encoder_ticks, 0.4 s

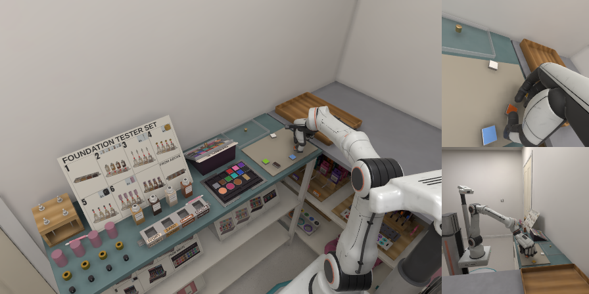R joints 35 5 104 -16 39 -1, 563 -336 25, 0 0 -100, 77 -64 0, 11, tips 25 43 155, 25 91 157, 9 61 105, -14 57 94, -30 56 84. Torso joints 296. Base. Camera -45 585 930, 60 -46 -66, -61 -79 0
2442,2103,3236,1867,2497,2036,11,25,43,155,25,91,157,9,61,105,-14,57,94,-30,56,84,296,0,0,2048

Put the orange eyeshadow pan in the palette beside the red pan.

2442,2109,3249,1876,2475,2035,11,24,43,155,25,90,157,9,61,106,-14,57,94,-30,56,84,296,0,0,2048
